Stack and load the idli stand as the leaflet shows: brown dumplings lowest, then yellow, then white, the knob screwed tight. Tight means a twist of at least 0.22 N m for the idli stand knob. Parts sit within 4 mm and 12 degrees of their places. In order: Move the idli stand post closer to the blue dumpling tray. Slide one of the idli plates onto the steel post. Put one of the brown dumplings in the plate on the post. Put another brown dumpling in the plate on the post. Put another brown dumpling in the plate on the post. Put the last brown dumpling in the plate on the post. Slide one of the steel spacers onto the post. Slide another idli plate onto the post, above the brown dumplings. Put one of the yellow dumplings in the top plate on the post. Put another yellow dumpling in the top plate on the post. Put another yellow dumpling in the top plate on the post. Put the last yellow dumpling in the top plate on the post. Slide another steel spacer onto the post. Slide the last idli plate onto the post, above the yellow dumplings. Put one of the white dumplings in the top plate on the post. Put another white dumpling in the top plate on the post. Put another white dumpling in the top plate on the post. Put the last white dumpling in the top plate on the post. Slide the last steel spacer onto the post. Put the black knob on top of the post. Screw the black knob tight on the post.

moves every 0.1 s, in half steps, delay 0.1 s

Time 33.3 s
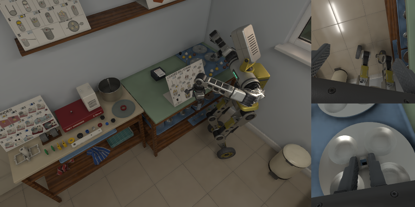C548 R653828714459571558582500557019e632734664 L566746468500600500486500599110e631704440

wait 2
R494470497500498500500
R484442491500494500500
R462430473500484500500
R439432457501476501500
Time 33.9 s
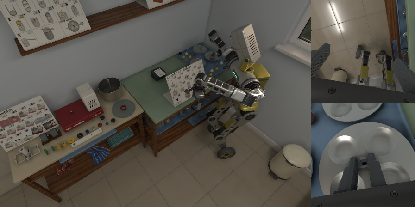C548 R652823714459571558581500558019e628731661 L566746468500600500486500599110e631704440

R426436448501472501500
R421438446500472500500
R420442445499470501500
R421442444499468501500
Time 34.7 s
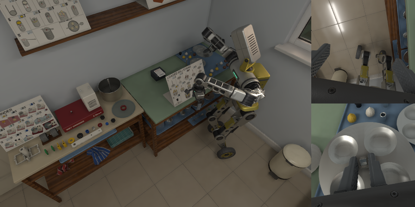C548 R622797692440571538553499585019e607713637 L566746468500600500486500599110e631704440

R420446442500468503500
R420450439501468501500
R417454440500470500500
R417460440500470500500
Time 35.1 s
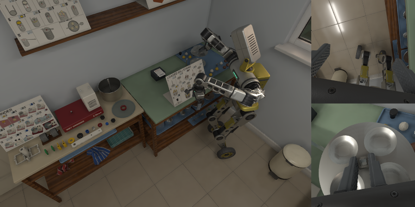C548 R603784678432570521529499596019e601705620 L566746468500600500486500599110e631704440

R415468438499468501500
R413476436499468501500
R413488436500470500500
R417502437500472500500
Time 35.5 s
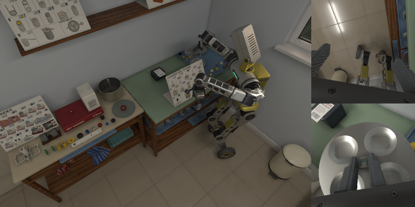C548 R584777664429571504506500600019e599702604 L566746468500600500486500599110e631704440

R442524454500480500500
R468540476501488501500
R488530492
hold
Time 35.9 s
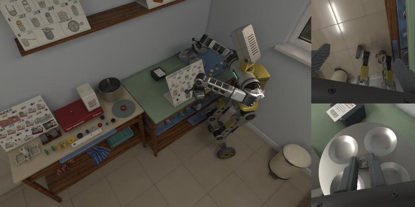C548 R572780654430571494491500600019e596706597 L566746468500600500486500599110e631704440

hold
R501500501
hold
R501500501497500500500
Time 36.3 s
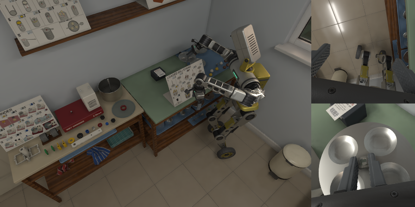C548 R571783654429571494490499600019e596706598 L566746468500600500486500599110e631704440

R501500501
R501510501
R500522500
R500532500
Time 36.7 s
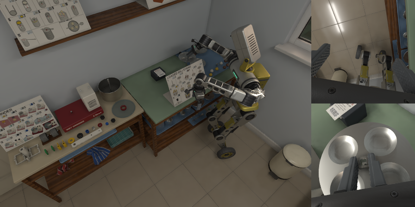C548 R571784654429570493490500600019e595707599 L566746468500600500486500599110e631704440

R500536500
R500546500
R500558500
R501570501
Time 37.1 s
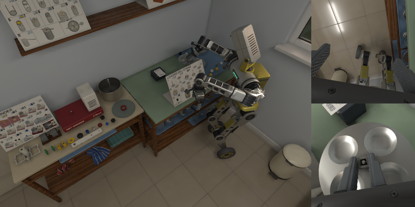C548 R571790654429570493490500600019e593711602 L566746468500600500486500599110e631704440

R501576501
R501580499
R501580499
R500576500
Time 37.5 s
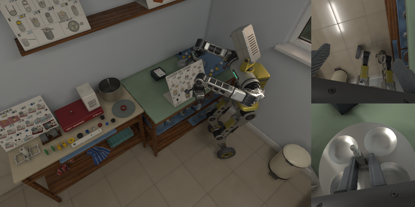C548 R571808654429570493490500600019e590722608 L566746468500600500486500599110e631704440

R501568501
R501552499
R501534499e499520513
R500516500
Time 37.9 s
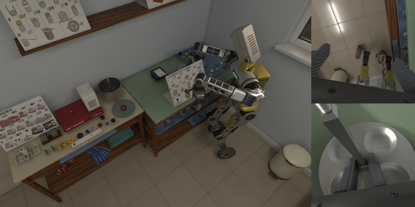C548 R571823654429570493490500600019e588733613 L566746468500600500486500599110e631704440

hold
hold
R501500499500500500512
hold
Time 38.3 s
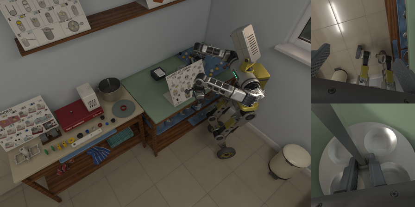C548 R571825654429570493490500600019e588734614 L566746468500600500486500599110e631704440

R500500500
hold
R504498501
R524482503
R548468507500502497500
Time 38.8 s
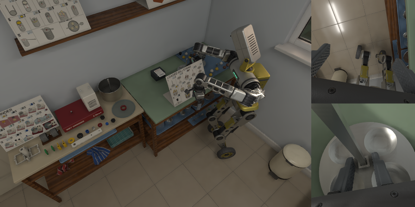C548 R571825654429570493490500600031e588734614 L566746468500600500486500599110e631704440

R576468513501510493500
R593478518501520487500
R601488520499526483500
R601496523498528482513
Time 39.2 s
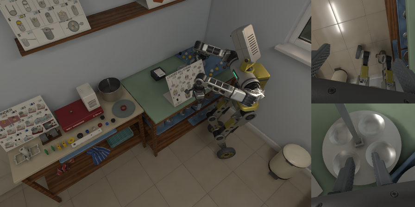C548 R586819657433574499498500600031e589730616 L566746468500600500486500599110e631704440

R601502523498528482500
R600504522498530479500
R597504522495530479500
R596504520494530480500
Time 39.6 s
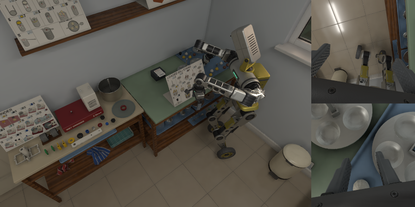C548 R608819662445583511520500598044e591731622 L566746468500600500486500599110e631704440

R596506520494530480500
R596506520494528480500
R597504519492528482500
R597504516491530481500
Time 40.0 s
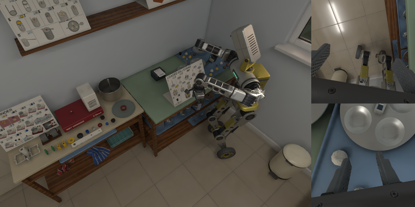C548 R629820666461590517541500591044e594734630 L566746468500600500486500599110e631704440

R596504517489530482500
R596504517489530482500
R596504517488530483500e533526547
R595504515487530485500e536530547
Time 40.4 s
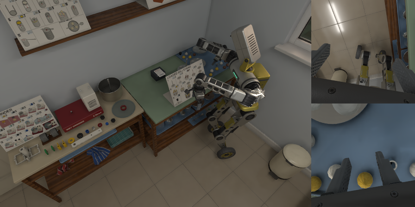C548 R650820670477596517560500580044e600738640 L566746468500600500486500599110e631704440

R595502515487530485500e543524548
R595502515487530485500
R593502515485528486500
R591502513484528488500
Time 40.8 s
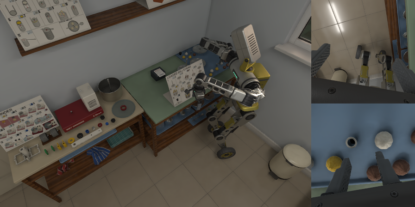C548 R668821673489599512575500566044e610743651 L566746468500600500486500599110e631704440

R581502512487526491500
R565502509488520492500
R537500504494512495500
R511500502
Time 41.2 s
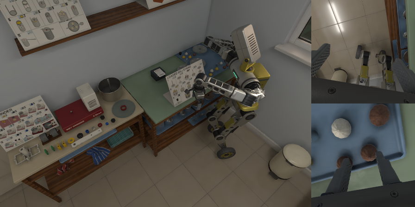C548 R688822675499600501587501549044e621746659 L566746468500600500486500599110e631704440

hold
hold
R499518499500498500500
R499534499
